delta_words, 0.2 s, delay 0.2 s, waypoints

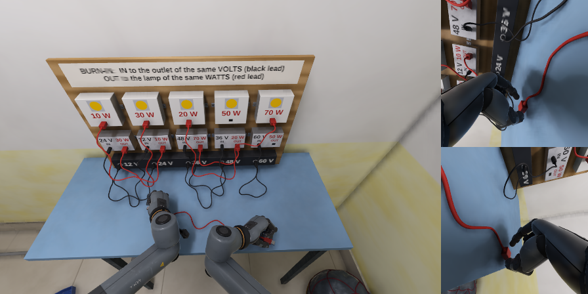R 164 699 243, 63 75 -20, 50 -19 85, 14, tips 17 25 124, 25 68 125, 6 44 75, -13 40 67. L -259 698 358, -63 75 19, -6 19 -98, 15, tips 17 -25 124, 25 -68 125, 6 -44 75, -13 -40 67. Base. Camera 725, 0 72 70, 100 0 0

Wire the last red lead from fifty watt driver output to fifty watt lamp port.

R down 13 tipaway 0 close 1t500500500i500500500m500500500r500501500 L down 13 near 1 cw 1 open 1t500500500i500500500m500499499r500500499 B500500500
